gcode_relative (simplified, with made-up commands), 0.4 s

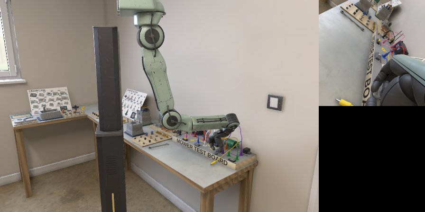R 496 130 75, 10 3 -99, -20 98 1, 4, tips 23 40 128, 24 73 131, 8 52 89, -14 49 80. Base. Camera -58 -1091 671, 16 96 -23, 99 -16 0

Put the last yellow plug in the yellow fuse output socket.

G91 G1 X7.2 Y-7.2 Z-34.4 A-1.2 B5.4 C0.7 S3.8
